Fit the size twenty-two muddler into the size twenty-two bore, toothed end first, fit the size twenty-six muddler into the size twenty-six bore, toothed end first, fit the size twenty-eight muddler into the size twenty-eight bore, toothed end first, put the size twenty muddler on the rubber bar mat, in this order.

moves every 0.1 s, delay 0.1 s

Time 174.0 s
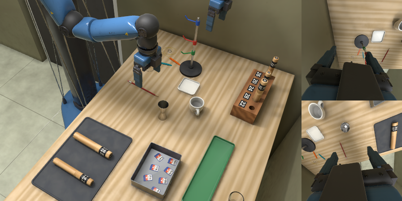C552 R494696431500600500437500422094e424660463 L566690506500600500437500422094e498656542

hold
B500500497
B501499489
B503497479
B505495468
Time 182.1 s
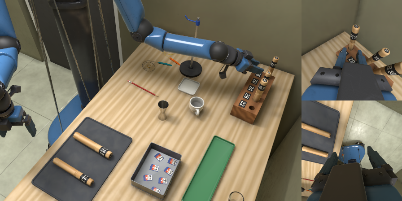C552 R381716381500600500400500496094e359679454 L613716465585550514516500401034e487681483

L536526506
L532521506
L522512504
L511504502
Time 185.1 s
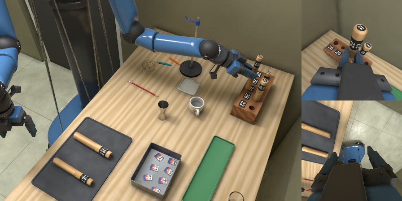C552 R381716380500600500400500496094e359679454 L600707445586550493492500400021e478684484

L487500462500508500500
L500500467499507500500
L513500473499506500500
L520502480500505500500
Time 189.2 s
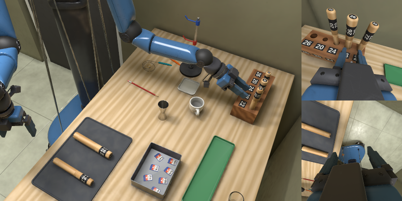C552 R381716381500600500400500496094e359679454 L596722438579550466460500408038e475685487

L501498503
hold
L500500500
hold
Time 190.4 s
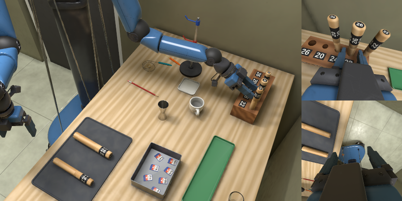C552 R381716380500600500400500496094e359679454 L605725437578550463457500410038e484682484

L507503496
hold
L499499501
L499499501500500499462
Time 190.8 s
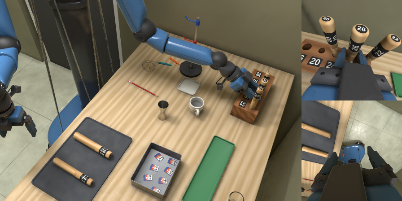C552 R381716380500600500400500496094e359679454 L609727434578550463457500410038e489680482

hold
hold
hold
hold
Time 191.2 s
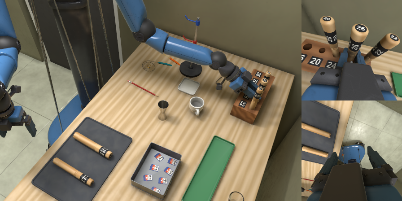C552 R381716381500600500400500496094e359679454 L609726435579550463457500410025e489681482

hold
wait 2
L500490500
L500478500
L500465500
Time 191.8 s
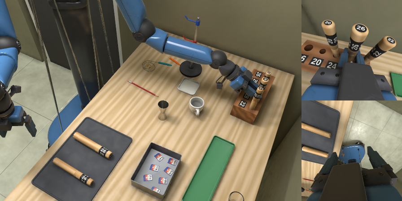C552 R381716380500600500400500496094e359679454 L609723435578550463457500410025e488681483

L499458501
L496466503500499500500
L492479507500497500500
L488490513500494500500
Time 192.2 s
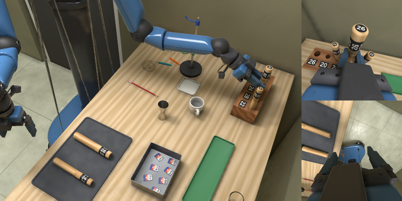C552 R381716381500600500400500496094e359679454 L607709436579550464458500409025e486682483

L486497520500491500500
L493500527500488500500
L504500532500487500500
L516499537500486500500
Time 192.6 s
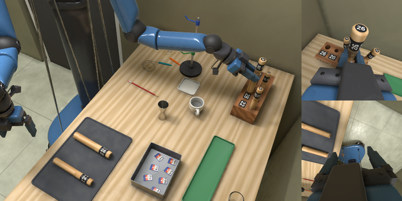C552 R381716380500600500400500496094e359679454 L603707446583550476472500404025e479684486

L525500542500486500500
L528500543500485500500
L527500540500485500500
L526499529500486500500
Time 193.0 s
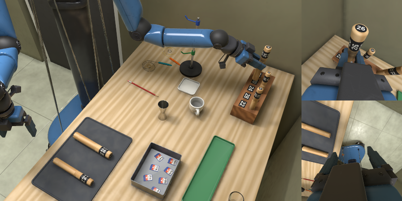C552 R381716381500600500400500496094e359679454 L614707464586550495494500400025e485683486

L526499516500487500500
L525500503500489500500
L523501494501491500500
L515505493501494500500
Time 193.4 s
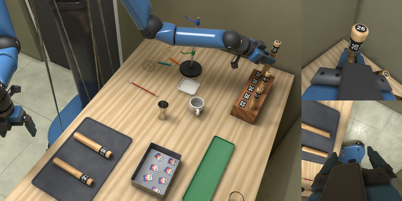C552 R381716381500600500400500496094e359679454 L625708470586550511512500401025e496678484

L506508496
L501505498
hold
hold
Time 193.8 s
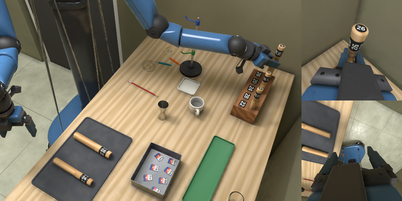C552 R381716380500600500400500496094e359679454 L628710468585550514516500401025e501674481

hold
L500502500
L500504500499499499500
L500506500
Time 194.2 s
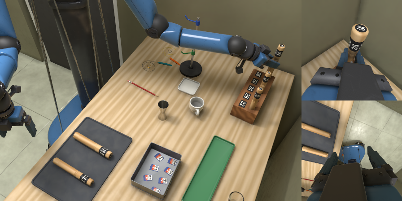C552 R381716380500600500400500496094e359679454 L628711468585550514516500401025e501674481

L499508500500500500500
L499513501
L500519500
L500524500
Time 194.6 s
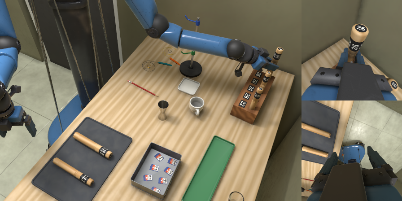C552 R381716381500600500400500496094e359679454 L628716468586549514517500401025e502674481

L500525500
L500520500
L500513500
L499507500
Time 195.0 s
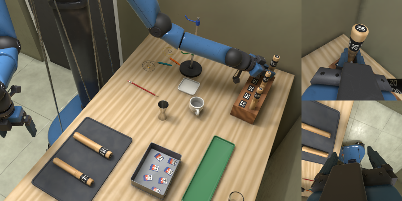C552 R381716380500600500400500496094e359679454 L628725468586550514517500401025e504672480

hold
hold
L500500500500500500513
hold
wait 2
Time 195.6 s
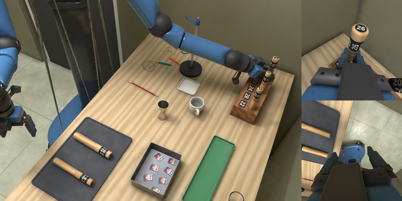C552 R381716381500600500400500496094e359679454 L628726468586549514517500401025e505672480

hold
hold
hold
hold
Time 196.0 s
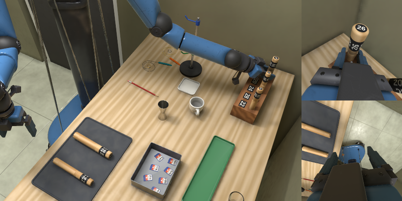C552 R381716380500600500400500496094e359679454 L628726468586549514517500401038e505672480

hold
L493495499500501501500
L485489498501501503500
L477480497501501504500
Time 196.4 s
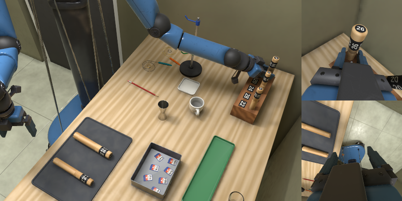C552 R381716380500600500400500496094e359679454 L626725468585551514516500401038e503673480

L473471496501502505500
L479463496501503505500
L489457496501504504500
L491455493501505504500
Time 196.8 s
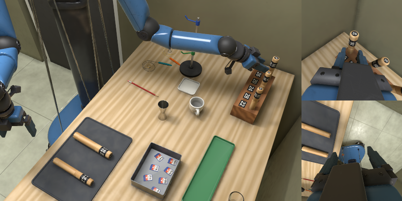C552 R381716380500600500400500496094e359679454 L617711466582556511512502401038e493679483

L486459489501505505500
L476470482501505506500
L467482475501505506500
L461496470501505505500
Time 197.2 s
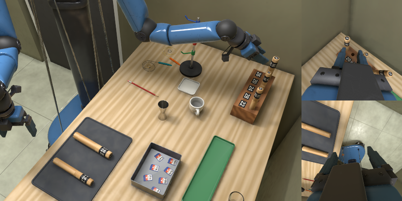C552 R381716381500600500400500496094e359679454 L608696459578563505504504400038e491680482

L458506468501504504514
L457512467501504504500
L456514467500504505500
L456515468500504505500
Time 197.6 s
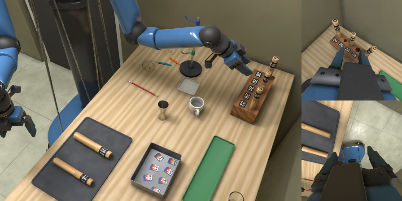C552 R381716380500600500400500496094e359679454 L589698445574568501496506400052e481683481

L456515469501504505500
L455515470502504506500
L454514470502504507500
L453514471501504507500
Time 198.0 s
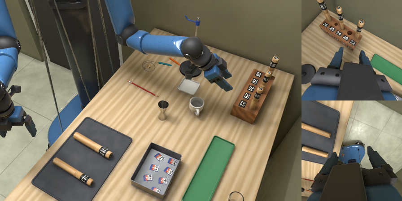C552 R381716381500600500400500496094e359679454 L570705431568573498489507401052e472685481

L452514472501504508500
L452514473502505509500
L451514474502505510500
L450514475503504510500
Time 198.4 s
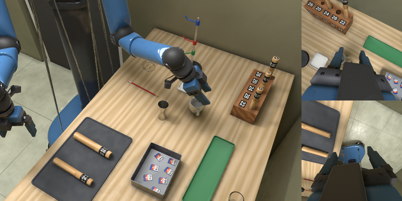C552 R381716380500600500400500496094e359679454 L548711418558581495482508402052e467686481

L450514476503504511500
L449514476503504512500
L448513478503504512500
L447513479504504513500
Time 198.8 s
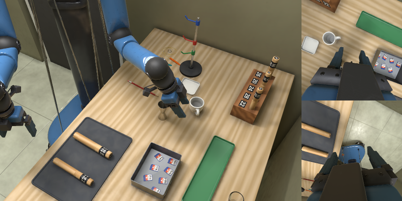C552 R381716380500600500400500496094e359679454 L526717408544590496474508404052e465686479

L447513480504504513500
L446513481504504514500
L445512482504504515500
L445512483505505516500
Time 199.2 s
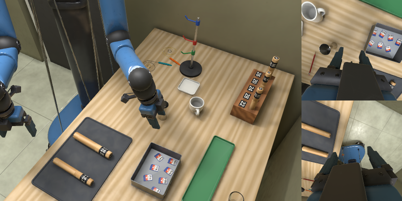C552 R381716380500600500400500496094e359679454 L502723399525597500466508406052e463685474

L444511484505505516500
L443511486505504517500
L443510487506504517500
L443510488506504517500
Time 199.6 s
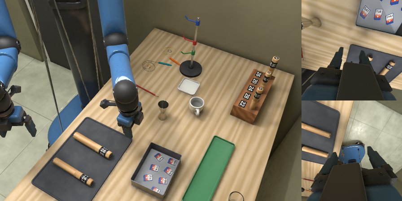C552 R381716380500600500400500496094e359679454 L477728393502600506458507410052e462683467

L443509488506504518500
L444508488506504518500
L448507489506503516500
L461506492504502513500
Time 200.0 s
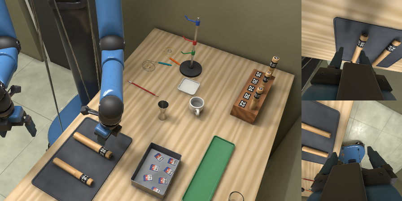C552 R381716380500600500400500496094e359679454 L452732387477596517450503413052e460680458

L475504494502502509500
L488501497
L496500499
hold
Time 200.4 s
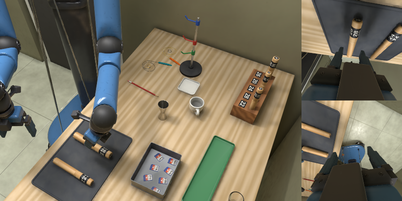C552 R381716380500600500400500496094e359679454 L443733385468593520448501415052e458678453

hold
L498505501501500502500
L495513503503500505500
L493523505504500507500
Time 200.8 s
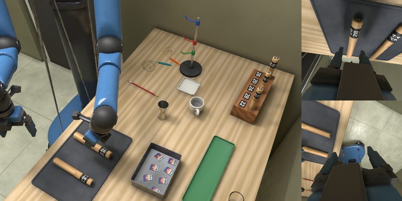C552 R381716381500600500400500496094e359679454 L442735386466592521448500415052e458678453

L492529506504500507500
L494525505503499505500
L498516502501499503500
L500507500
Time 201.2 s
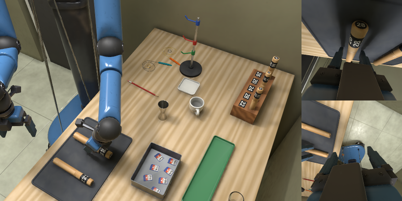C552 R381716380500600500400500496094e359679454 L439746388458587526449500414052e459676450

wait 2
L500500500500500500460
L500500500500500500460
L500500500500500500460
hold
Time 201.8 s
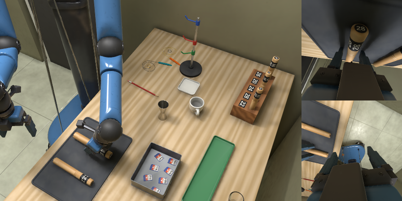C552 R381716381500600500400500496094e359679454 L439747387457587526449500414052e459676450

L500499500500500500460
L500499500
hold
hold
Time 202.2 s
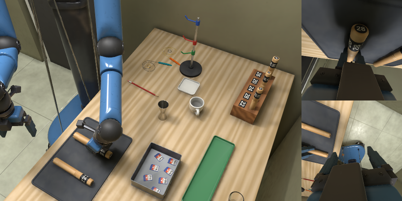C552 R381716380500600500400500496094e359679454 L439747387457587526449500414027e459676450

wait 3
L500494500
L502487500500500499500
L508480501498501496500
L517476501495501493500
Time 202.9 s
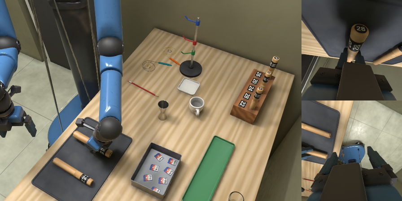C552 R381716380500600500400500496094e359679454 L440743387458587525448500414027e459676450

L531478503494500490500
L545483505493500489500
L552486505493501488500
L554487505493501487500
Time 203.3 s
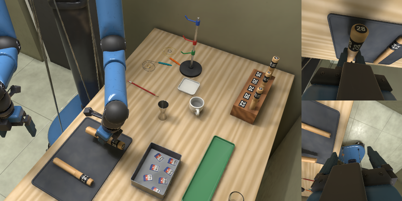C552 R381716381500600500400500496094e359679454 L456734389472595516448499415027e461680458

L555487505493501487500
L555487505493501488500
L555486504493501488500
L556486505493501487500
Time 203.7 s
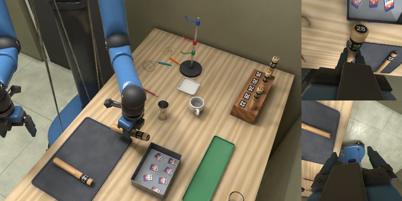C552 R381716380500600500400500496094e359679454 L480728391490599505447500415027e464682464

L556486505493501487500
L555487506493500487500
L555487507493500487500
L555487509492501487500
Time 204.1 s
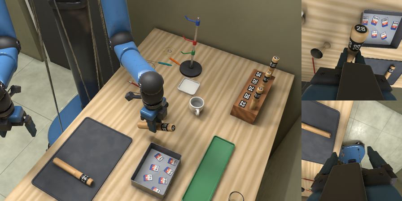C552 R381716380500600500400500496094e359679454 L507722395512599493447501416027e468683469

L555487510492500487500
L555487512493500487500
L555487513493500487500
L554488514493499488500
